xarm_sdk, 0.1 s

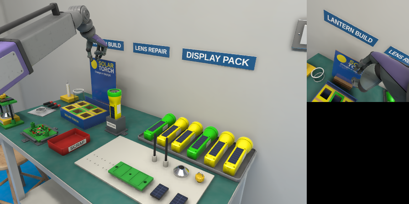R 762 390 290, -4 24 -97, 100 6 -3, 18, tips 15 31 122, 24 65 123, 6 63 123, -9 31 78, -18 32 70. Base. Camera 165 -515 490, 70 61 -37, 67 -75 2
arm.set_servo_cartesian([761.6, 390.3, 290.1, -178.4, -13.8, 93.2])
arm.set_gripper_position(162)
arm.move_thumb(15.3, 31.0, 121.7)
arm.move_index(23.8, 64.7, 122.9)
arm.move_middle(6.4, 62.9, 122.5)
arm.move_ring(-8.6, 31.2, 78.1)
arm.move_little(-18.1, 32.2, 69.7)
base.move(0.0, 0.0, 0.0)

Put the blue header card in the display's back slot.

arm.set_servo_cartesian([798.0, 391.4, 319.8, -178.7, -14.4, 93.8])
arm.set_gripper_position(159)
arm.move_thumb(15.1, 31.4, 121.9)
arm.move_index(23.8, 63.6, 122.9)
arm.move_middle(6.5, 64.2, 122.3)
arm.move_ring(-8.6, 31.1, 77.8)
arm.move_little(-18.0, 32.1, 71.2)
base.move(-0.1, 0.0, 0.0)
